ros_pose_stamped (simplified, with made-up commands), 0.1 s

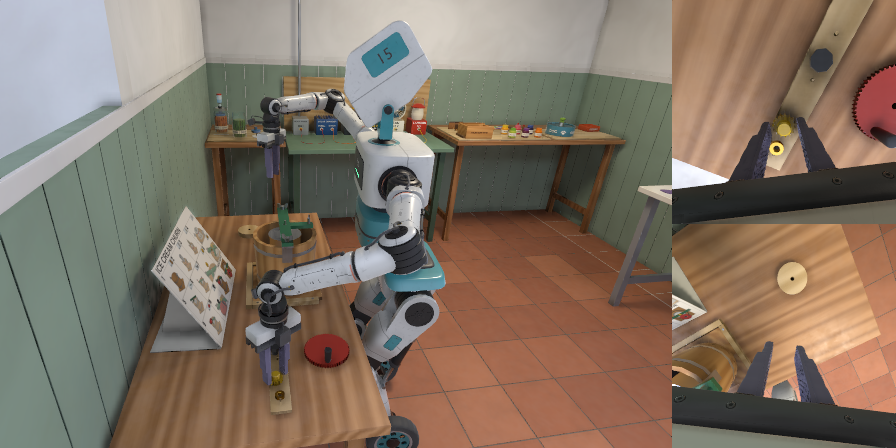R 445 -295 307, 0 0 -100, -51 -86 0, 34. L 392 500 42, 0 -1 -100, -76 -65 0, 40. Base. Camera 323 1286 823, -8 -90 -42, -100 7 4
right_pose: {position: {x: 0.4452, y: -0.2949, z: 0.3068}, orientation: {x: 0.965, y: -0.263, z: -0.002, w: 0.001}}
right_gripper: {position: 0.0337}
left_pose: {position: {x: 0.3916, y: 0.4999, z: 0.0419}, orientation: {x: 0.908, y: -0.418, z: 0.002, w: 0.003}}
left_gripper: {position: 0.0398}
base: {forward: 0.0000, left: 0.0000, turn_left: 0.000}

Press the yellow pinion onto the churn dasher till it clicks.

right_pose: {position: {x: 0.4453, y: -0.2950, z: 0.3067}, orientation: {x: 0.965, y: -0.263, z: -0.002, w: 0.001}}
left_pose: {position: {x: 0.3918, y: 0.4998, z: 0.0419}, orientation: {x: 0.908, y: -0.419, z: 0.002, w: 0.003}}
left_gripper: {position: 0.0020}
